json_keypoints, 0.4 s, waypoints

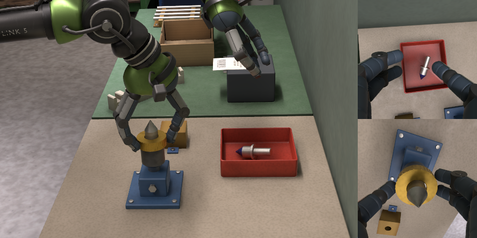R 554 83 111, -5 -5 -100, -73 -68 7, 48, tips 0 -35 145, 12 30 146, -12 30 146. L 678 283 184, 51 5 -86, 18 -98 5, 37, tips 0 28 145, 12 -26 147, -12 -27 147. Camera 998 -705 598, -39 80 -45, 91 42 -5
{"right": {"points": [560.7, 89.0, 230.5, 579.1, 105.7, 108.4, 529.8, 59.8, 113.4], "thumb": [0.0, -34.6, 144.9], "index": [11.5, 30.0, 146.2], "middle": [-11.5, 30.1, 146.0]}, "left": {"points": [616.9, 276.9, 287.1, 682.9, 254.5, 185.3, 672.8, 310.8, 182.5], "thumb": [0.0, 27.8, 145.4], "index": [11.5, -26.3, 146.8], "middle": [-11.5, -26.9, 146.8]}}

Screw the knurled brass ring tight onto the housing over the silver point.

{"right": {"points": [555.0, 92.9, 230.2, 557.3, 119.7, 107.8, 552.4, 47.5, 113.4], "thumb": [0.0, -36.0, 144.9], "index": [11.5, 33.3, 146.2], "middle": [-11.5, 33.3, 146.0]}, "left": {"points": [617.4, 277.0, 286.9, 683.4, 254.7, 185.1, 673.3, 311.0, 182.3], "thumb": [0.0, 27.4, 145.6], "index": [11.5, -26.7, 146.9], "middle": [-11.5, -27.4, 146.7]}}
